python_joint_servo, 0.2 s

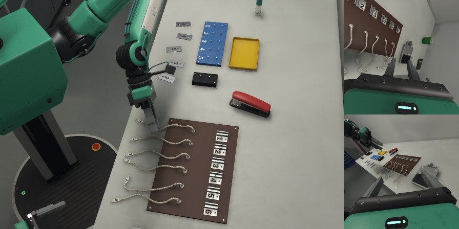R joints 50 25 -23 97 -79 80 -29, 619 -79 228, 2 94 -33, 98 -8 -17, 110. L joints -17 125 28 135 80 -42 -47, 518 253 243, 66 -20 -73, 58 -48 66, 33. Torso joints 570. Camera 1091 -48 1162, -50 32 -80, 60 79 -6
right.servo_j([0.877, 0.444, -0.396, 1.691, -1.386, 1.398, -0.499])
right.gripper.move(0.110)
left.servo_j([-0.301, 2.178, 0.495, 2.361, 1.402, -0.732, -0.821])
left.gripper.move(0.033)
torso.move(0.570)

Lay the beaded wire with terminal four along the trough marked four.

left.servo_j([-0.404, 2.242, 0.538, 2.336, 1.455, -0.700, -0.638])
